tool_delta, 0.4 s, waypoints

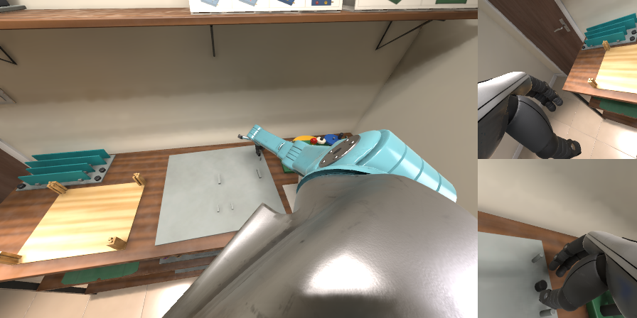R 123 650 660, 0 100 -1, 54 1 84, 32, tips 15 24 125, 24 70 126, 7 70 125. L -558 240 -122, 0 100 0, 89 0 -45, 60, tips 15 -9 125, 23 -84 126, 7 -85 126. Base. Head -49 48. Camera 704, 0 74 67, 100 0 0

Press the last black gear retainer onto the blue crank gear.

R500500523499500499501t500500500i500500500m500501501 L500500500500500501501t500500500i500500500m500500500 B500499500 E501500
